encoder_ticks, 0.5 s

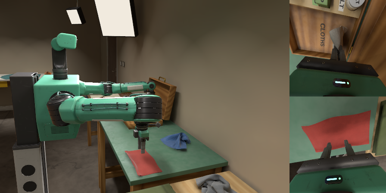R joints 103 39 -117 121 -91 69 -102, 470 -153 77, 0 0 -100, 3 -100 0, 44. L joints 74 45 -64 64 73 -97 109, 720 446 114, 0 0 -100, 100 7 0, 4. Torso joints 648. Base. Camera 150 -1209 648, 29 93 -24, 96 -29 3
3218,2495,719,3429,1008,2836,890,44,2888,2562,1317,2772,2883,941,3285,4,648,0,0,2048

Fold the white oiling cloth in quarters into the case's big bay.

3218,2495,719,3429,1009,2836,890,44,2861,2622,1309,2881,2907,955,3336,5,647,0,0,2048
